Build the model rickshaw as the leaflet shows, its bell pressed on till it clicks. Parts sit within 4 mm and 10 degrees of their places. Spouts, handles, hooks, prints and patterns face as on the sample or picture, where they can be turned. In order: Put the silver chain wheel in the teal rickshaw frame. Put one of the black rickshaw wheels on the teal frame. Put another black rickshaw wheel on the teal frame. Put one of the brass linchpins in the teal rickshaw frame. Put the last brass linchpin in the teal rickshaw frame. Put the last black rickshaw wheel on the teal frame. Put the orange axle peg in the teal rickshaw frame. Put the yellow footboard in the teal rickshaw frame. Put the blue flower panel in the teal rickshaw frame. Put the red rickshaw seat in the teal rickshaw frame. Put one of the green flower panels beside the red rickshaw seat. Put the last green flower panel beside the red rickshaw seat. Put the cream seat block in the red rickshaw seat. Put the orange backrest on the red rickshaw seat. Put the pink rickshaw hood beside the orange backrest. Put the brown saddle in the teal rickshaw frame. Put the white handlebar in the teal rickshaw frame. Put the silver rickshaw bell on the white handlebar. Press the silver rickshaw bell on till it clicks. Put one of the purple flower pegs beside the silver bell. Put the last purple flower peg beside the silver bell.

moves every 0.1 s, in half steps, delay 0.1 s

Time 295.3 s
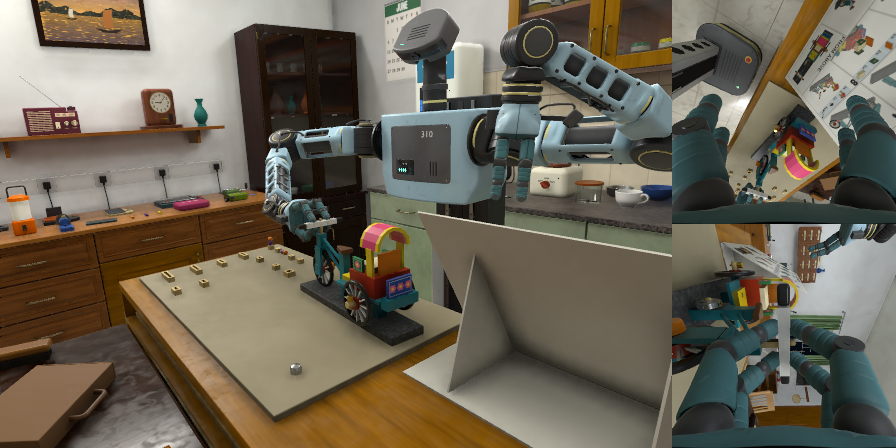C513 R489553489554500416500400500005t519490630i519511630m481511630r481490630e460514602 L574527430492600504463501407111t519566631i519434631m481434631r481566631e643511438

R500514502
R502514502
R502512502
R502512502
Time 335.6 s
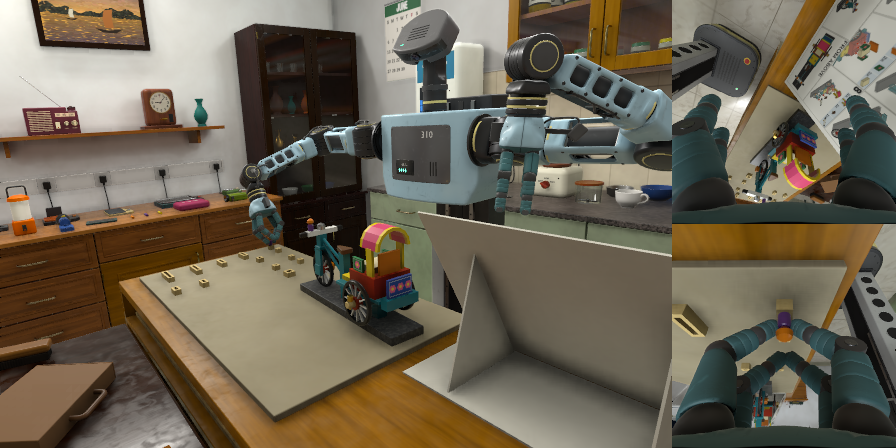C513 R445584582530587461579500561007t518489630i519512630m481507630r481496630e490513642 L575532429492600503462500407111t519566631i519434631m481434631r481566631e646512441

R514454479500490502500
R530444455501480506500
R545442428504468507500
R559444405504460509500
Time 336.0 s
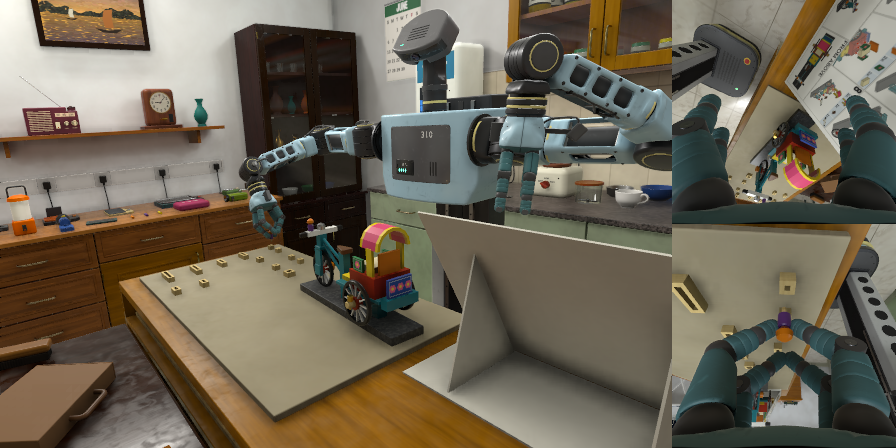C513 R447578578531588463575501566007t518489630i519512630m481507630r481496630e491512642 L575532429492600503462500407111t519566631i519434631m481434631r481566631e646512441

R567446393506454509500
R569448386504452507500
R571448384504450507500
R573448384503450505500e421496428
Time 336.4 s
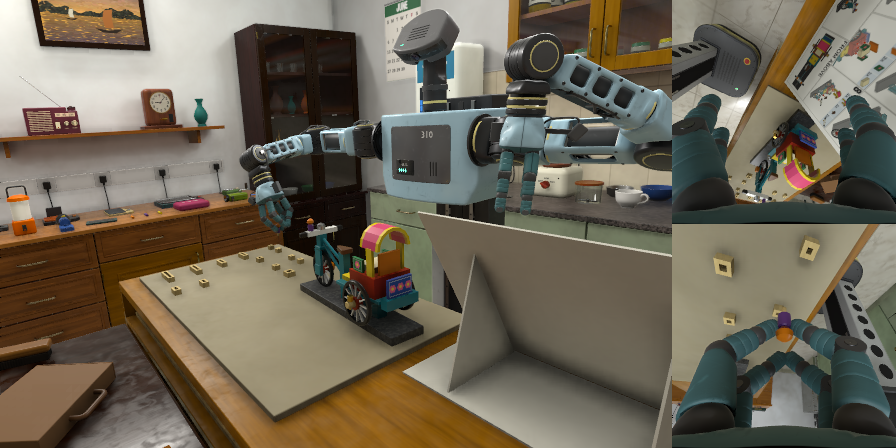C513 R457569561534590474556502583007t518489630i519512630m481507630r481496630e484512638 L575532429492600503462500407111t519566631i519434631m481434631r481566631e646512441

R573448384503450504500e418488414 Le502494502
R573448386502450502500e417482400 Le502496500
R573450384502450502500e420480385
R573450386502450500500e428474372
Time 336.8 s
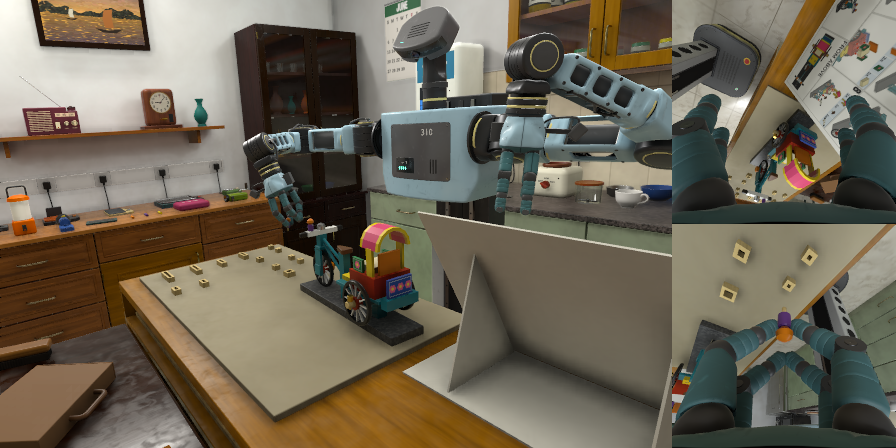C513 R469561542538592487531501595007t518489630i519512630m481507630r481496630e471511625 L575532429492600503462500407111t519566631i519434631m481434631r481566631e647512441

R573448384502450500500e436474362 Le500502498
R571448386502450498500e449472353
R573448384501450496500e463470342
R573450386501452494500
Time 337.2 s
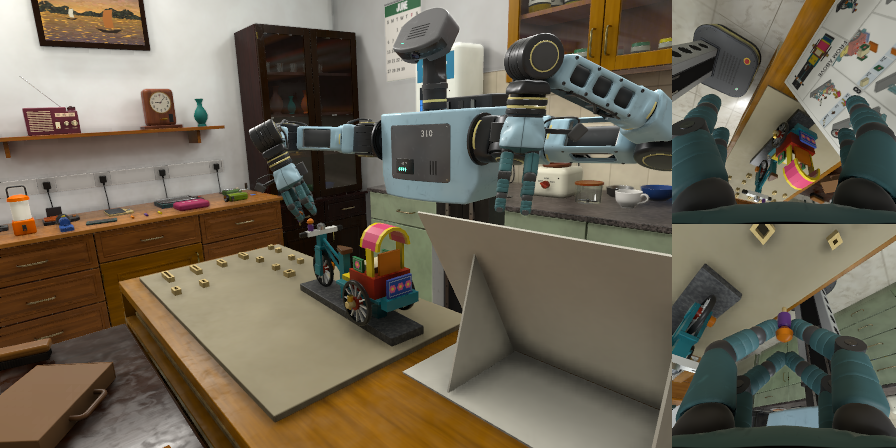C513 R480553523540592500503499600007t518489630i519512630m481507630r481496630e460507603 L575532429492600503462500407111t519566631i519434631m481434631r481566631e647512441

R573450386498452492500
R570452390498454492500
R565458397498458492500
R557466409498462492500
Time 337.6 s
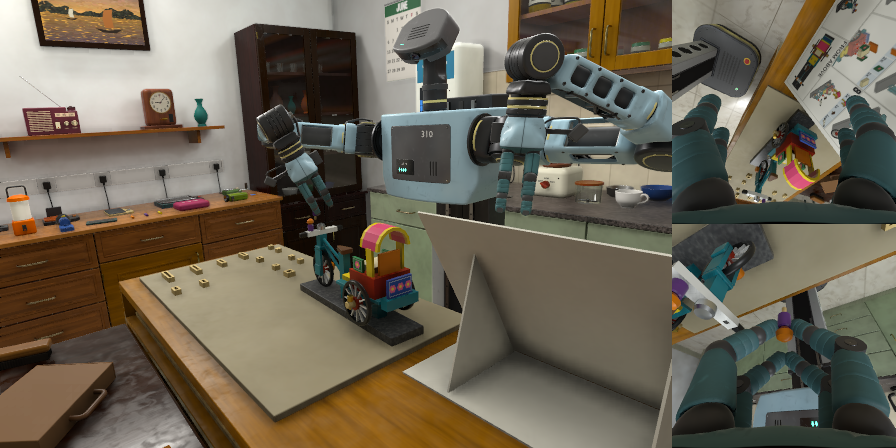C513 R491545505542590512476499597007t518489630i519512630m481507630r481496630e458503577 L575532429492600503462500407111t519566631i519434631m481434631r481566631e647512441

R547484428498470492500
R531506451499480494500
R517518474499488496500
R506516491
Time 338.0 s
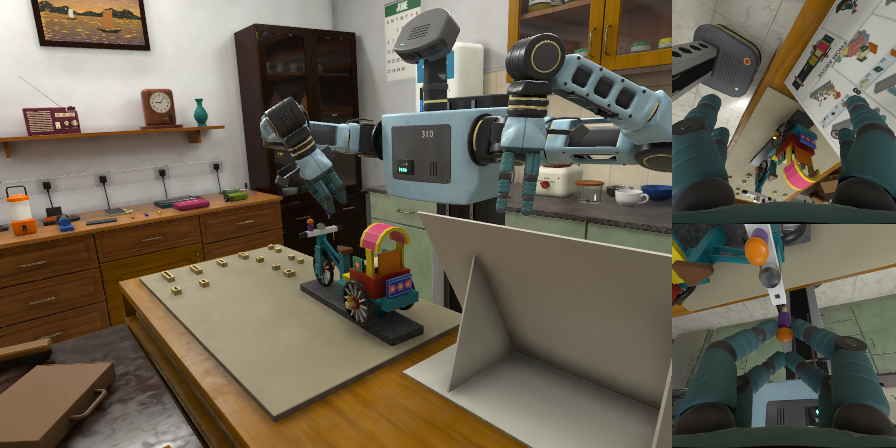C513 R499543494543588519460499592007t518489630i519512630m481507630r481496630e462502559 L576532429492600504462500407111t519566631i519434631m481434631r481566631e647512441

hold
hold
hold
hold
hold
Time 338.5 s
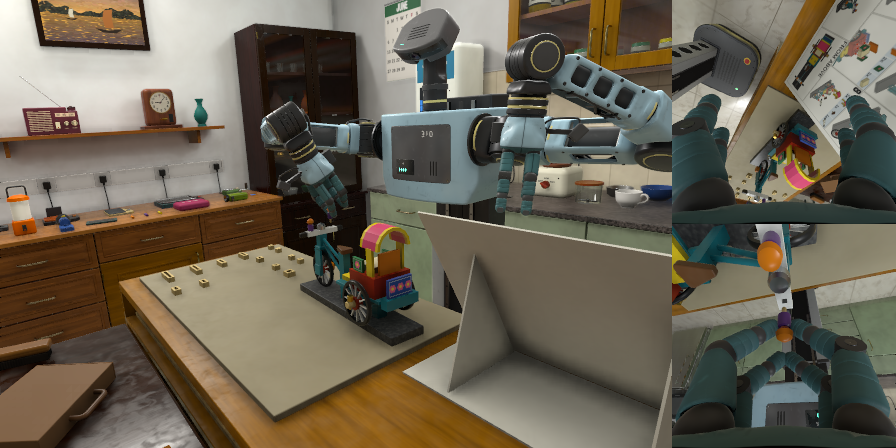C513 R499544493543588520459500591007t518489630i519512630m481507630r481496630e462503557 L576532429492600504462500407111t519566631i519434631m481434631r481566631e647512441

hold
R499500506
hold
hold
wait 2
